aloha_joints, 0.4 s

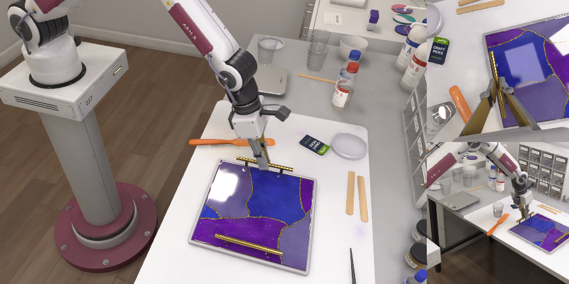R joints 10 49 85 7 27 -17, 695 -105 55, 33 0 -94, 1 -100 1, 8. Camera 737 -727 721, -20 69 -70, 96 30 2
[0.178, 0.864, 1.476, 0.128, 0.474, -0.297, 0.06]

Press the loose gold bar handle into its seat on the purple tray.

[0.179, 0.884, 1.463, 0.135, 0.479, -0.304, 0.00]
